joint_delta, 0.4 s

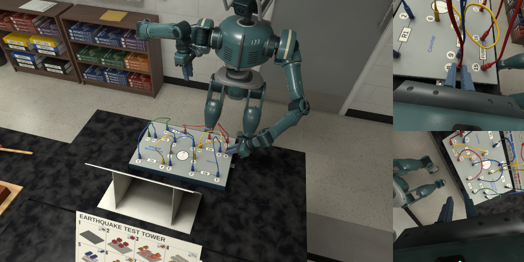R joints 114 52 -83 107 -65 102 -15, 401 -200 1170, 4 14 -99, 97 -25 0, 26. L joints 49 23 -49 71 -92 74 113, 527 40 862, -6 -71 -70, -100 9 0, 12. Torso joints 406. Base. Camera 1370 73 1883, -66 -16 -73, -25 97 2

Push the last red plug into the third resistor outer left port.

R499500500500499499500500 L501500500500501501501515 B500500500
